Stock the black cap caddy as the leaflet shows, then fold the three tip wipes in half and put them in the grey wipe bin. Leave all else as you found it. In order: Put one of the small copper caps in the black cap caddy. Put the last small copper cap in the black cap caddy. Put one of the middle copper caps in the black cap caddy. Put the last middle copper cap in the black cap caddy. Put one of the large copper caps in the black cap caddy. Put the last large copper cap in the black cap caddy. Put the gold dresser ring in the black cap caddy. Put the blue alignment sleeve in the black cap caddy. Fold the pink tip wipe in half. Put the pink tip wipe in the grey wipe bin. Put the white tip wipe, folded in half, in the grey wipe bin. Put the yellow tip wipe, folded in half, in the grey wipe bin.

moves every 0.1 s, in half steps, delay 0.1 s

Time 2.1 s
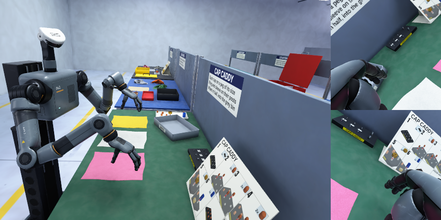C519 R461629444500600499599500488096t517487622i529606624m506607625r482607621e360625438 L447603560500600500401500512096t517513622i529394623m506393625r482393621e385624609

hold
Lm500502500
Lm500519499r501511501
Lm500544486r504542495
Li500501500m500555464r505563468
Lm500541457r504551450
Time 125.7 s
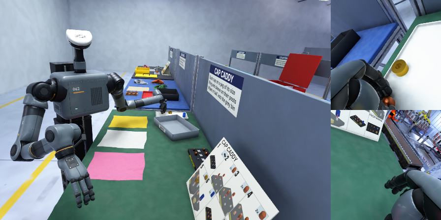C519 R429629397499600500574500433096t517487622i529606623m506607625r482607621e343625451 L501656696500600500456500410018t517471623i525437625m506436625r487460566e418619621

Lt500501500i500505500m500501500
Lt501497499i500501499m500502499
Lt501492498i500502499m500503498r500500498
Lt501489497i500502499m500504498r500500497
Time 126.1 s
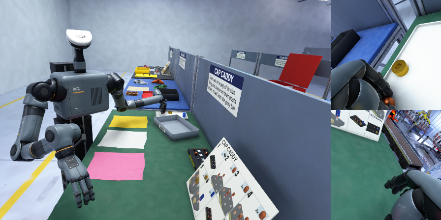C519 R429629397499600500574500433096t517487622i529606623m506607625r482607621e343625451 L501656696500600500456500410015t516471624i525440625m506439625r487460566e418619621

Lt501492498m500503499
Li500504499m500504499r500500497
Lr500500497
Lt500493498
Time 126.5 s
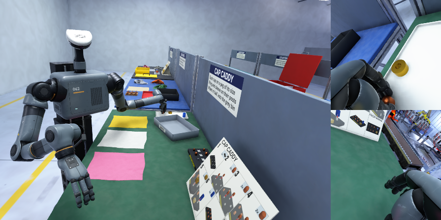C519 R429629397499600500574500433096t517487622i529606623m506607625r482607621e343625451 L501656696500600500456500410013t517468623i525439625m506439625r487460563e418619621

Lr500500497
Lt500492498m500504498
Lr500499497
L500494500m500505498e494496506
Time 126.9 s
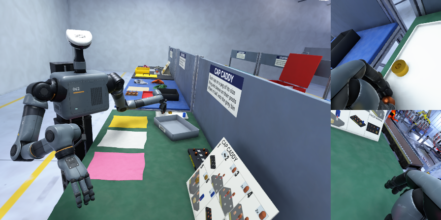C519 R429629397499600500574500433096t517487622i529606623m506607625r482607621e343625451 L501656696500600500456500410013t517468623i525440625m506439625r487460560e418619621

L500486500t501491498r500499498
L501468499500502500500i500504499r500499499
L503448494r500499499
L508436483501504499500
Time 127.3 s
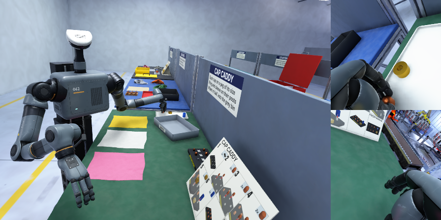C519 R429629397499600500574500433096t517487622i529606623m506607625r482607621e343625450 L501653696500600500456500410013t516468623i525440625m506439625r487458557e418618623

L517432463501508501500i500505498
L524440445501512501500t501491497
L532458433500516500500t501490497
L539474426499518501500
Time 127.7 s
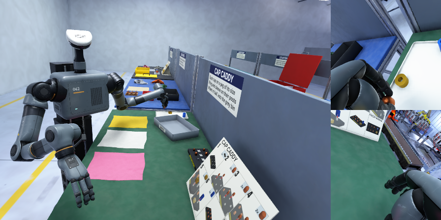C519 R429629397499600499574500433096t517487622i529606623m506607625r482607621e343625450 L505639689500600501451501413012t516468623i525440624m506439625r486458557e418617624

L542482424499520501500
L545486424500520500500e513502496
L546488425499518499500
L545490426497518500500
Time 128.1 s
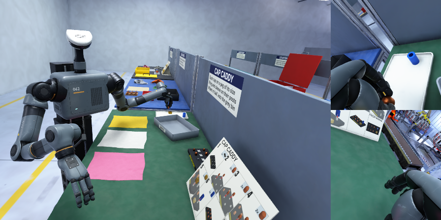C519 R429629397499600499574500433096t517487622i529606623m506607625r482607621e343625450 L514634672500600501438501421012t517468623i525440624m506439625r486458557e420618622

L545492426499518501500
L548492424500518500500
L546494425500516500500
L544494425500516500500
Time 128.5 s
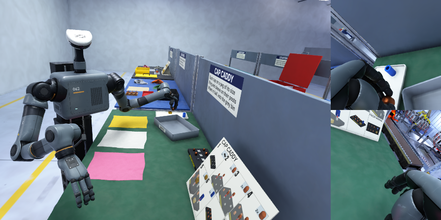C519 R429629397499600500574500433096t517487622i529606623m506607625r482607621e343625451 L525632655500600501428501430012t517468623i525440624m506439625r486458557e426619621

L542494421499518499500e525500494
L539496421499518499500
L537498421499518501500
L534498418499518501500
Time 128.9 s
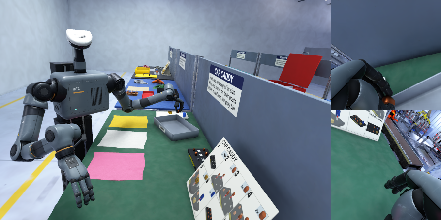C519 R429629397499600500574500433096t517487622i529606623m506607625r482607621e343625451 L534631638500600501420501440012t517468623i525440624m506439625r486458557e432620619

L528500415499520499500
L522500415499520499500
L520500415500520500500
L518498414500520500500
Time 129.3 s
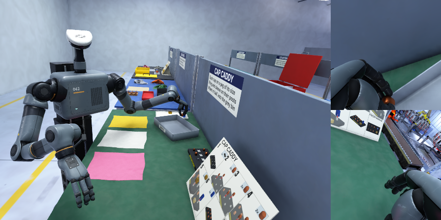C519 R429629397499600500574500433096t517487622i529606623m506607625r482607621e343625450 L541631619500600501412500453012t517468623i525440624m506439625r486458557e437621615

L515500414500520500500
L514500412499520499500e520500489
L514500412499520499500
L511500412499520501500
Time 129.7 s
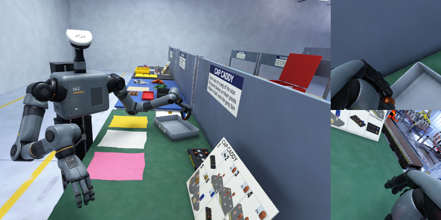C519 R429629397499600500574500433096t517487622i529606623m506607625r482607621e343625450 L545631600500600501406501467012t517468623i525440624m506439625r486458557e442621612

L510502414499518501500
L510502414500518500500
L508502412499520499500
L507502411499520499500
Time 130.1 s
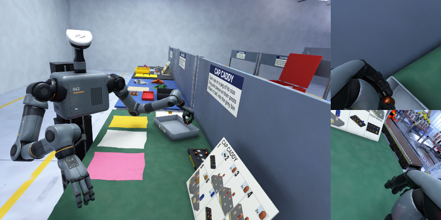C519 R429629397499600500574500433096t517487622i529606623m506607625r482607621e343625450 L547631581500600501402500481012t517468623i525440624m506439625r486458557e448622608

L507502411500518500500
L508502412499518501500
L508502412499520501500
L507502414499520499500
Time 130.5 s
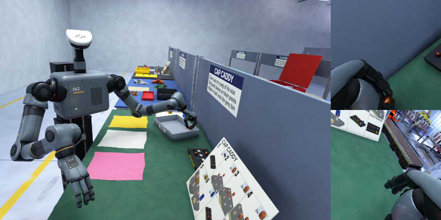C519 R429629397499600499574500433096t517487622i529606623m506607625r482607621e343625450 L549632561500600501400500496012t517468623i525440624m506439625r486458557e454622601

L507502414499518499500
L507504411500520500500
L507504411500520500500m500506498
L508504412499518499500e530490465
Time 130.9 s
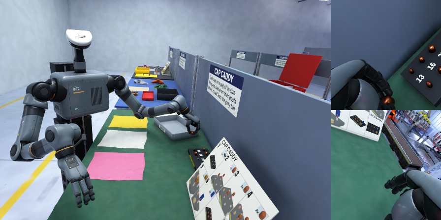C519 R429629397499600499574500433096t517487622i529606623m506607625r482607621e343625450 L551632541500600501401500511012t517468623i525440624m506439625r486458557e460621593

L508502412499520499500
L510504414500518500500
L510506414499514501500
L510510414499510499500
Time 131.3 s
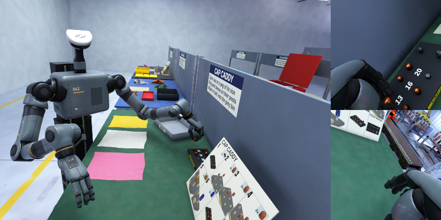C519 R429629397499600499574500433096t517487622i529606623m506607625r482607621e343625450 L553633521501600501403500525012t517468623i525440624m506439625r486458557e467619584

L511516412499510499500
L510524425500508500500
L506534443501508499500
L501536465
